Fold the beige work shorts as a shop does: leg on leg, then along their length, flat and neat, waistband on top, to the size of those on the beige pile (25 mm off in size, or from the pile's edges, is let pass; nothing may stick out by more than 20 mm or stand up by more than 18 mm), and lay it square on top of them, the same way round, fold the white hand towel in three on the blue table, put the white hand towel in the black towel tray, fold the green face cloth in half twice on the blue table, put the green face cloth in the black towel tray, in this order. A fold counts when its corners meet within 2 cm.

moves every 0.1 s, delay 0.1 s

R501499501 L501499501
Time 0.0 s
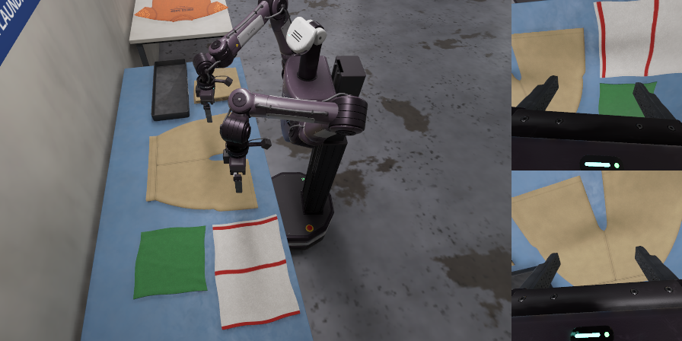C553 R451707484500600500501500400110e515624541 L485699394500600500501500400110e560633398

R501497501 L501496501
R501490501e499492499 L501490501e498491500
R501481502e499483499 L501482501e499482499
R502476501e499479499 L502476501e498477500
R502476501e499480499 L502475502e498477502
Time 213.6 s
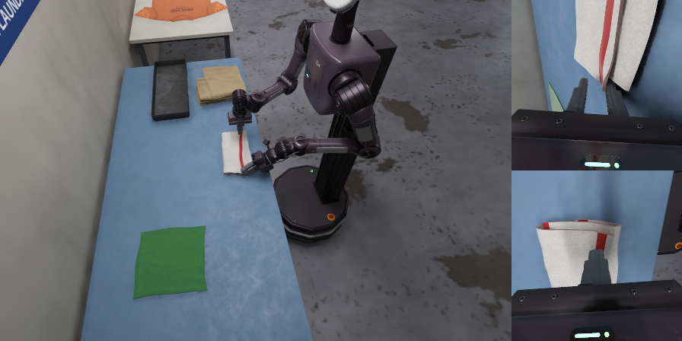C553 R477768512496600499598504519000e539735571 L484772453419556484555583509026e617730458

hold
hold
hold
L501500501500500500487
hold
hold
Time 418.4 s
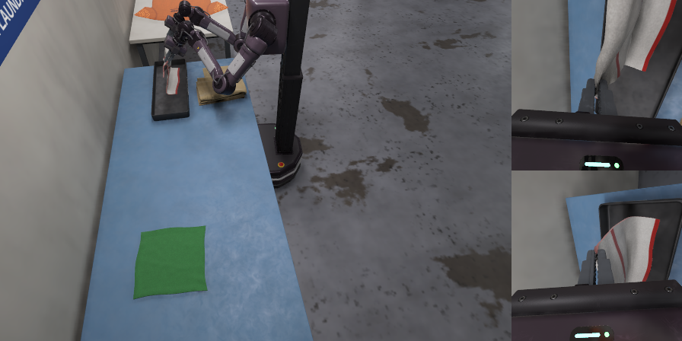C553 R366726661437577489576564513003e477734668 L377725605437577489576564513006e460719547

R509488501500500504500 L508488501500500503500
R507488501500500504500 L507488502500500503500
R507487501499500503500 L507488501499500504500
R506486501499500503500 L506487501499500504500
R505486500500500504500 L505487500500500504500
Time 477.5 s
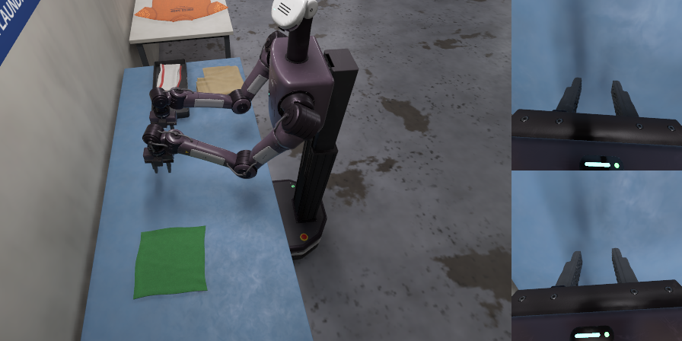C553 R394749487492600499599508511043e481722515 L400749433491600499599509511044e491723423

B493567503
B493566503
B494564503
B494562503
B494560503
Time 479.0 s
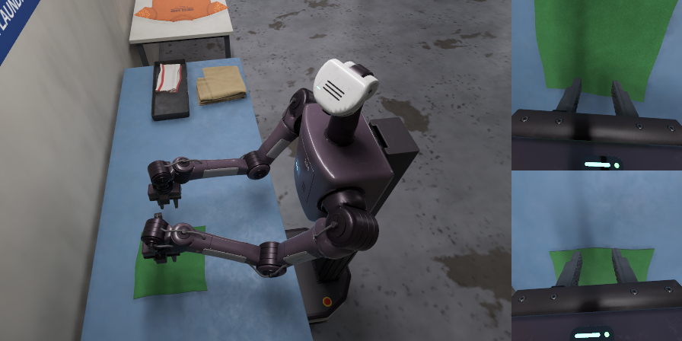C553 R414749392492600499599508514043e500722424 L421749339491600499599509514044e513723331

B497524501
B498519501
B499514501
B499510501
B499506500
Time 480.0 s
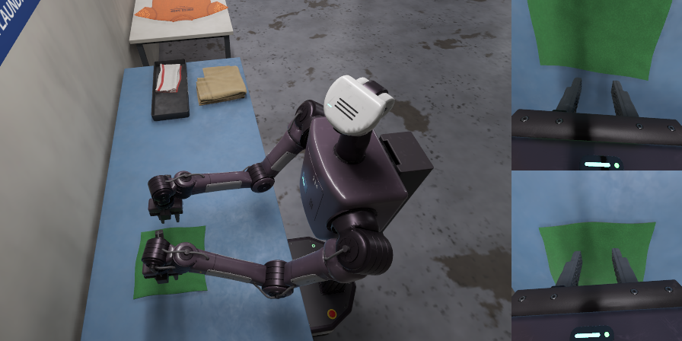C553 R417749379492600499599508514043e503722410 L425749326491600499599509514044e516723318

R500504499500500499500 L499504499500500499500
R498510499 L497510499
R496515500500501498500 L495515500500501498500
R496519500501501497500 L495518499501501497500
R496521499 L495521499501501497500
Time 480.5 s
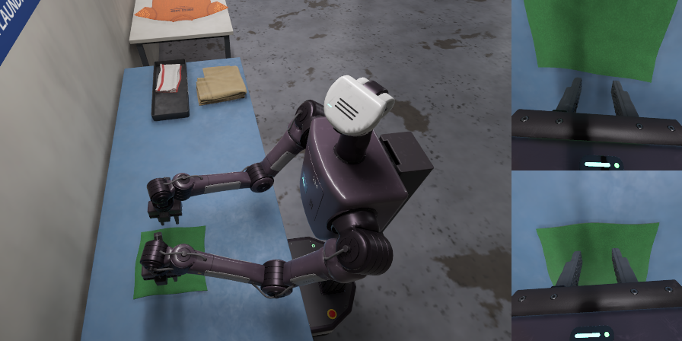C553 R416754379494600499599506513043e502721410 L423754325493600499599507514044e515722318

R498522499500501498500 L496523499500501497500
R499523500500501497500 L498522500500501497500
R500523500500500497500 L500522500501501497500
R501522500 L500522500
R501520500 L501520500
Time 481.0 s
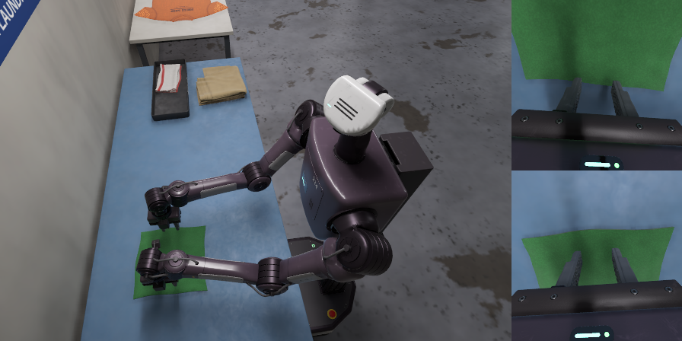C553 R414767378500600500599500512043e500720410 L421767325500600500599500512044e512719319

R501516501 L502516500
R502512501 L502512500
R502507500 L501506500
L501502500
hold
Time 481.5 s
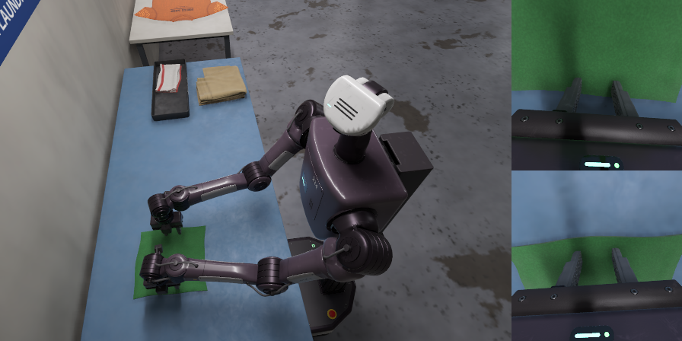C553 R414775378500600500599500512043e500720410 L421775325500600500599500512044e512719319

hold
hold
R501500501 L501500500
R501502501 L501502500
R501502500 L501503500
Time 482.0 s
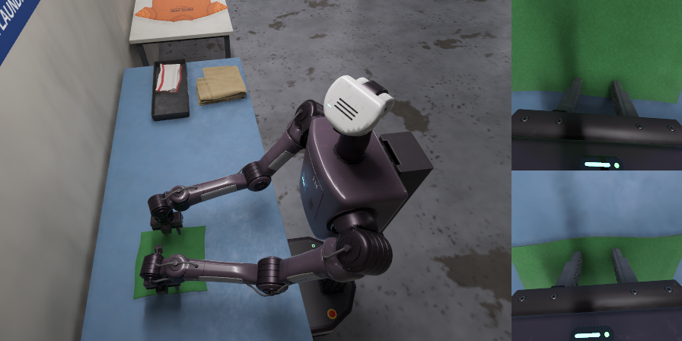C553 R414775378500600500599500512043e500720410 L421776325500600500599500512044e512719319

R501502500 L501503500
R502502500 L502503500
R501503500
L501504500
hold
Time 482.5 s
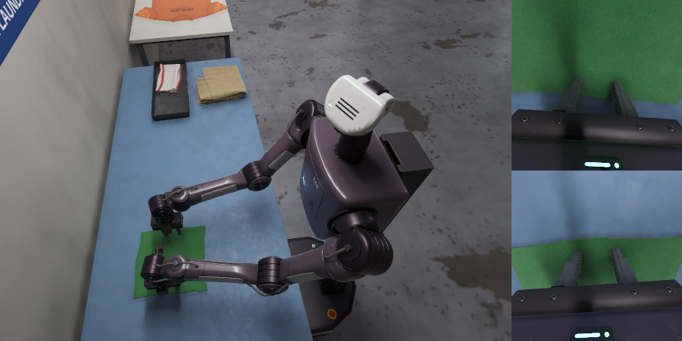C553 R414776378500600500599500512043e500720410 L421776325500600500599500512044e512719319

hold
R501503500
hold
R501503500500500500493 L502503500500500500492
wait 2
R502503501500500500504 L502504500
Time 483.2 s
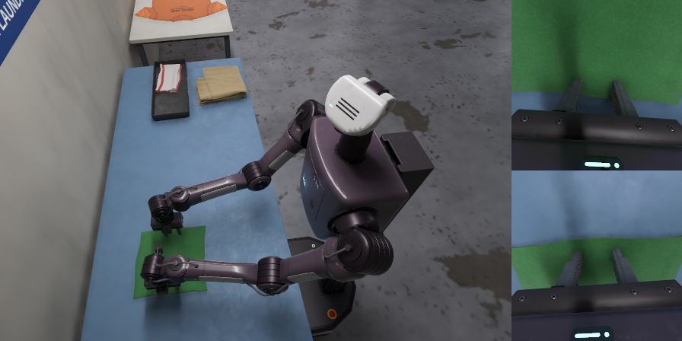C553 R414776378500600500599500512043e499719410 L421776325500600500599500512044e512719319

hold
L502504500500500500503
R501504501500500499496 L502504500500500500497
hold
hold
R501503500
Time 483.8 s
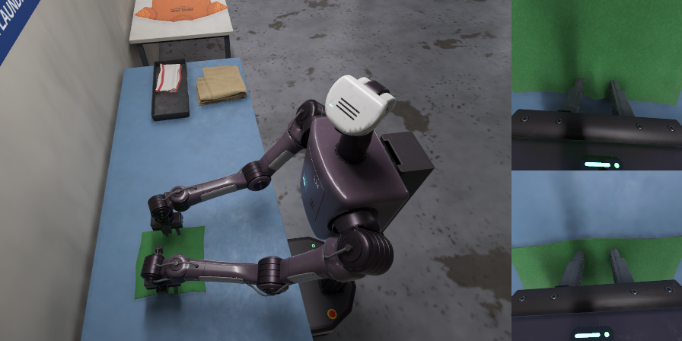C553 R414776378500600500599500512037e499719410 L421776325499600500599501512038e512719319

hold
hold
R502502501500500500495 L502503500500500499494
hold
R502503501500500500495 L502504500500500500496
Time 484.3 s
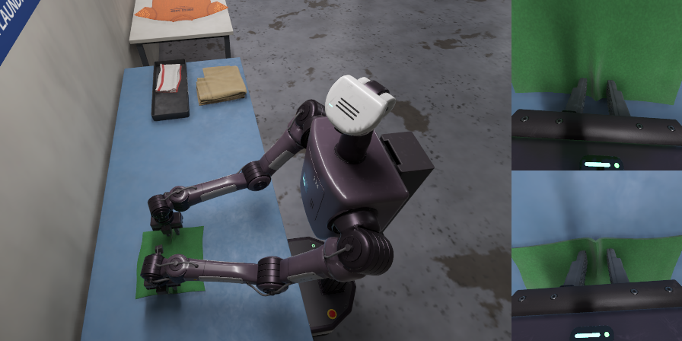C553 R414776378500600500599500512028e499719410 L421776325500600500599500512028e511719319

hold
R502503501501500500495 L502504500500500500494
hold
R501504501500501500495 L502504500500500499495
hold
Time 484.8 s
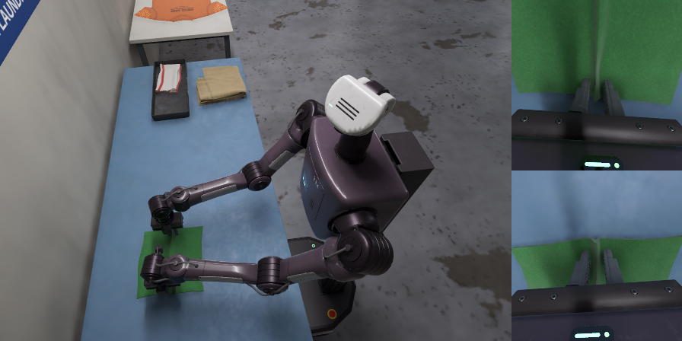C553 R414776378500600500599500512019e499719410 L421776325499600500599501512019e512719319

R502503500500500499495 L502504500500500500495
hold
R501504501500500500497 L502504499500500500496
hold
R502503501500500500497 L503504500500500499497
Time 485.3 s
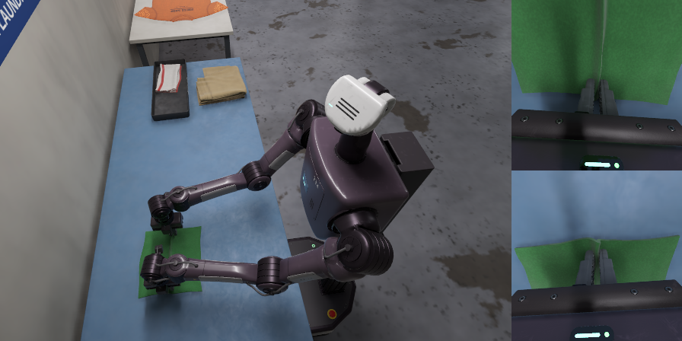C553 R414776378500600500599500512008e499719410 L420776325499600500599501512007e512719319

L503505500
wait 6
L503504500
hold
hold
hold
R501502501500500500490
hold
hold
R502499501 L503500500500500500500
R502494501500500501500 L503496500500500501500
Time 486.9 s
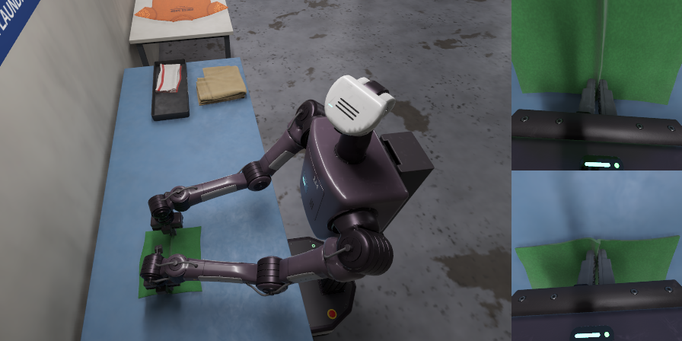C553 R414776378500600500599500512004e500720410 L420776325499600500599501512005e511718319

R501489501500500502500 L503490500499500502500
R501484500500500503500 L503485500499500503500
R502482500500500504500 L503483500500500504500
R502483501500500505500 L502483500500499505500
R501484501499500507500 L501484499499499507500
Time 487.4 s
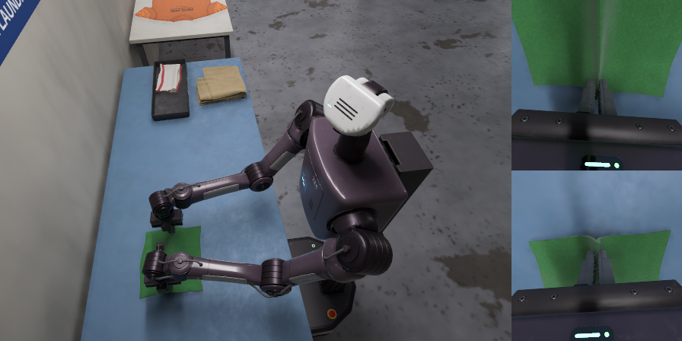C553 R414769378494600500599506512004e502722411 L421770325494600500599506512005e515721318

R499484501499500510500 L500484499498500509500
R500484501499500511500 L501484500498500511500
R501484500498500512500 L501484500498500513500
R500484500498500513500 L500484500498500513500
R500485500499500513500 L500485499498500513500
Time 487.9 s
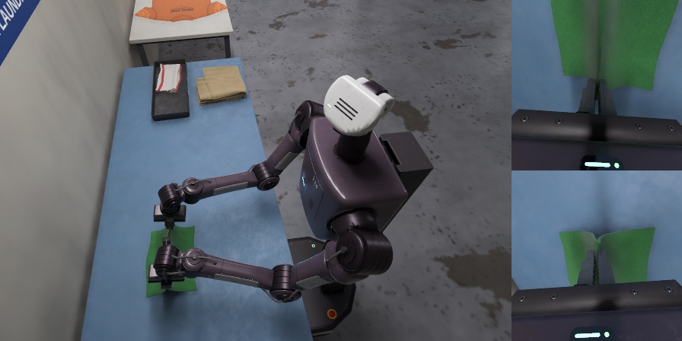C553 R414761378475597497596525511004e508727415 L421761325474597496596526512005e522727316

R500486500499500513500 L500486500498500513500
R500487500498499513500 L500488500499500513500
R500488500498500513500 L500488500499500513500
R500489500498500513500 L500488499498500513500
R499490501498500513500 L500489500498500513500
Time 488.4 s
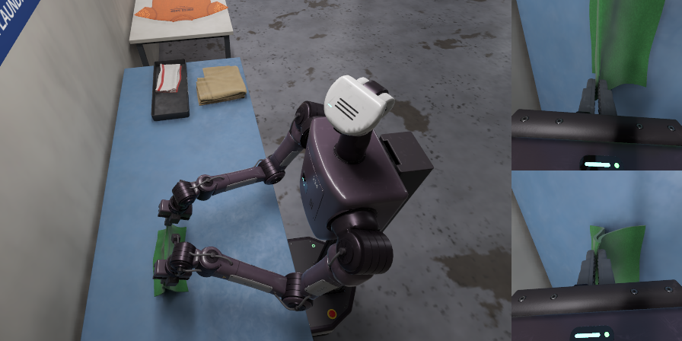C553 R414753378452588495587548511004e514731425 L420754325452587494587549511005e531732311

R499490500498500512500 L499491500499500512500
R500491500499500511500 L499491500499500511500
R500492500499500511500 L500492500498500510500
R500493500499500510500 L500493499498500510500
R500494500499500509500 L500494499499500509500e506499486
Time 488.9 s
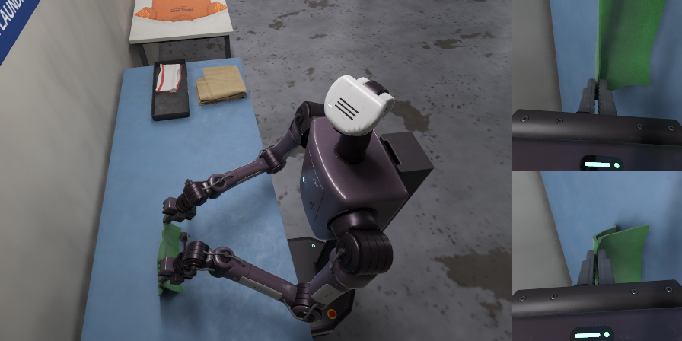C553 R413749378434575492574566509004e516731438 L420749325434575492574566509005e538733304

R499495500499500508500 L500495500499500507500
R500496500499500506500 L500497500499500506500
L501498500500500504500
R501499500500500502500
L501499500
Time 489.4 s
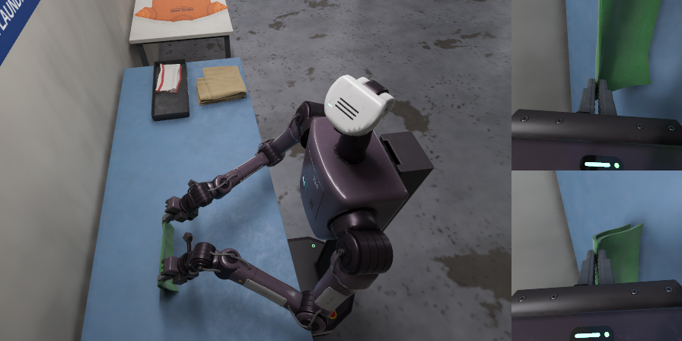C553 R413747378427568491567574508004e515729446 L419747325427567491567574508005e541733298

R501499501
hold
hold
hold
hold
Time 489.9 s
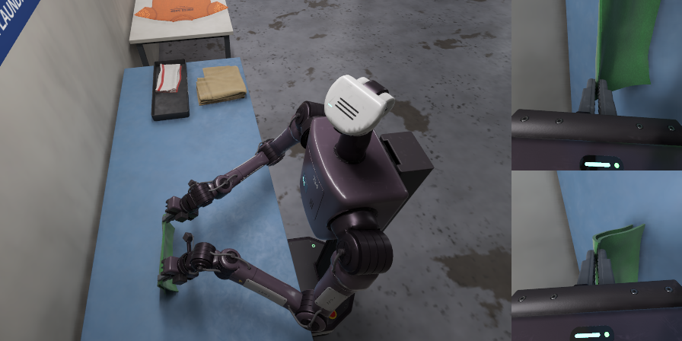C553 R413747378426567491567574508004e515728446 L419747325427567491567574508005e541733298

hold
hold
R500500501
hold
hold
